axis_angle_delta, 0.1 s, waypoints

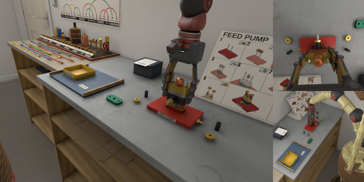R 692 46 935, -1 0 -100, -34 94 0, 69. Camera 312 -327 1194, 45 77 -45, 88 -48 6

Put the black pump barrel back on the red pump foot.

position: 0.1 0.0 -1.4; rotation: 0.32 -0.80 0.51 0.6; gripper: 6.0
